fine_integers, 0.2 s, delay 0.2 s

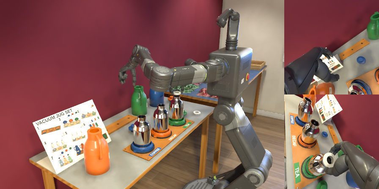R 364 -58 249, 0 0 -100, 71 71 0, 52, tips 16 11 124, 24 78 125, 6 78 125, -10 43 57, -22 41 52. L 482 340 402, 1 -1 -100, -100 0 -1, 67, tips 15 -6 124, 24 -88 125, 6 -88 125, -10 -41 66, -22 -39 60. Base. Camera -417 1425 811, 56 -76 -33, -81 -59 -2
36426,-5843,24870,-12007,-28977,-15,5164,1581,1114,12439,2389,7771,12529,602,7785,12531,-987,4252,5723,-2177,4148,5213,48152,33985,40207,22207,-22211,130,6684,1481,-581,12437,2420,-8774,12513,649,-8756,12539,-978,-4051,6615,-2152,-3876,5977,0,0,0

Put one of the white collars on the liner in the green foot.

36393,-5885,22980,-12020,-28992,-19,3665,1646,1900,12381,2299,7427,12448,602,7401,12451,-994,4268,5697,-2147,4150,5213,48163,33984,40204,22212,-22215,124,6676,1481,-609,12438,2418,-8792,12512,645,-8753,12539,-984,-4060,6539,-2135,-3875,5981,-3,10,2
